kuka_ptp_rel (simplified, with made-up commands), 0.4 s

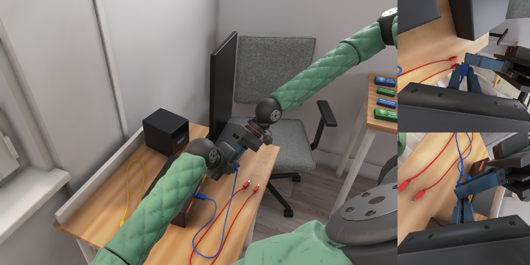R joints 83 47 -116 120 83 -21 -102, 603 -31 884, 5 72 -69, 16 68 72, 3. L joints 40 42 -66 122 68 -56 -117, 574 -18 883, 4 -69 -72, -5 -72 69, 16. Torso joints 763. Base. Camera 89 499 1596, 62 -47 -63, -61 -79 -1

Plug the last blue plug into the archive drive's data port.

R: PTP_REL {A1 0.06, A2 0.12, A3 0.02, A4 0.03, A5 0.37, A6 -0.04, A7 -0.34}
R: GRIP(27.3)
L: GRIP(0.2)
